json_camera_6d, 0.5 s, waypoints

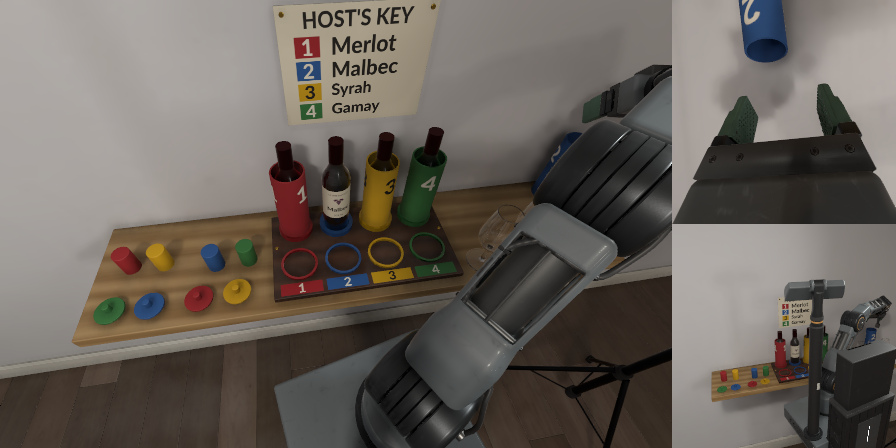R 529 -213 599, 6 -4 100, -100 -7 6, 74. Base. Camera 592, 0 -64 -77
{"arm": {"position": [0.529, -0.213, 0.599], "rotation": [-0.069, 0.997, 0.040, -0.996, -0.071, 0.056], "gripper": 0.074}, "base": [0.000, 0.000, 0.000]}

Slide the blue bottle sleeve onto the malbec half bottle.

{"arm": {"position": [0.554, -0.180, 0.645], "rotation": [-0.079, 0.996, 0.045, -0.994, -0.082, 0.068], "gripper": 0.074}, "base": [0.000, 0.000, 0.000]}
